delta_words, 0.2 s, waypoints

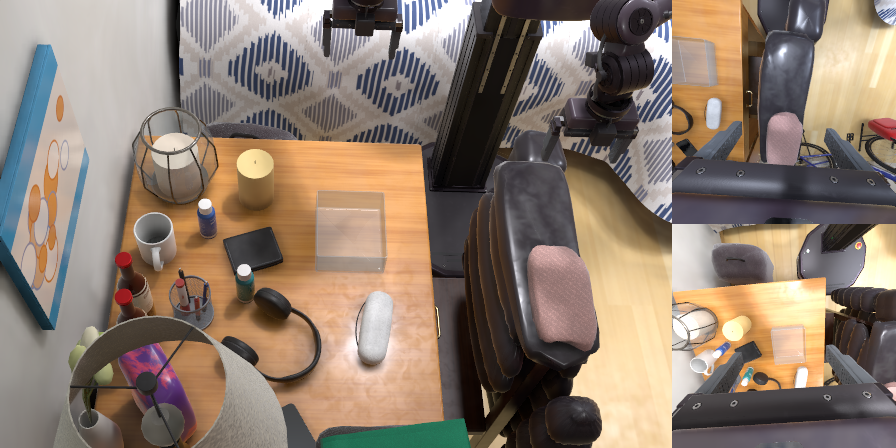R 109 1045 1049, 0 100 0, 100 0 1, 110. L 492 1052 830, 0 100 0, 100 0 1, 110. Camera 1478, 5 84 54, 100 -6 0

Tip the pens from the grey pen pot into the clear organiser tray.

R left 1 L right 0
